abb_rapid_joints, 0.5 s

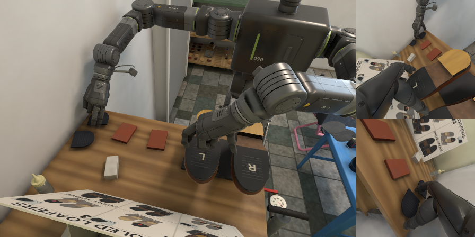R joints 85 90 -89 95 87 -39 -27, 478 -548 31, 15 -30 -94, 89 45 0, 88, tips 15 -5 125, 23 98 125, 6 98 125, -10 40 66, -22 39 59. L joints 97 0 -71 55 94 -76 -29, 564 -112 165, 1 6 -100, -14 99 6, 96, tips 15 12 123, 24 -106 124, 7 -107 125, -10 -40 66, -21 -39 60. Torso joints 223. Base. Camera 907 -87 578, -68 -23 -70, -36 93 4
T_ROB_R: MoveAbsJ [85.0,89.9,-88.7,94.6,86.6,-38.7,-27.3], vmax, fine, tool0;
T_ROB_R: g_MoveTo 87.6;
T_ROB_R: Set_thumb [14.7,-4.5,124.9];
T_ROB_R: Set_index [23.4,98.2,125.3];
T_ROB_R: Set_middle [6.3,97.9,125.4];
T_ROB_R: Set_ring [-9.9,40.2,65.7];
T_ROB_R: Set_little [-21.5,38.7,59.4];
T_ROB_L: MoveAbsJ [96.9,0.4,-71.0,54.9,94.2,-75.5,-28.8], vmax, fine, tool0;
T_ROB_L: g_MoveTo 96.0;
T_ROB_L: Set_thumb [14.9,11.9,123.1];
T_ROB_L: Set_index [24.0,-106.1,124.1];
T_ROB_L: Set_middle [6.6,-106.6,125.1];
T_ROB_L: Set_ring [-9.7,-40.3,65.7];
T_ROB_L: Set_little [-21.3,-39.3,59.7];
Set_torso [222.9];
Set_base [0.0,0.0,0.0];

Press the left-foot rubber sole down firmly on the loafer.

T_ROB_R: MoveAbsJ [83.6,89.6,-89.6,94.5,85.9,-36.3,-26.7], vmax, fine, tool0;
T_ROB_R: g_MoveTo 87.2;
T_ROB_R: Set_thumb [14.5,-4.5,124.9];
T_ROB_R: Set_index [23.4,98.1,125.3];
T_ROB_R: Set_middle [6.3,97.7,125.5];
T_ROB_R: Set_little [-21.3,38.7,59.5];
T_ROB_L: MoveAbsJ [100.1,-0.3,-75.3,50.0,94.6,-82.9,-31.8], vmax, fine, tool0;
T_ROB_L: Set_thumb [15.0,11.4,123.2];
T_ROB_L: Set_index [23.9,-106.4,123.9];
T_ROB_L: Set_middle [6.5,-106.8,125.0];
T_ROB_L: Set_ring [-9.8,-40.4,65.4];
T_ROB_L: Set_little [-20.7,-39.4,59.1];
Set_base [0.1,-0.1,0.0];
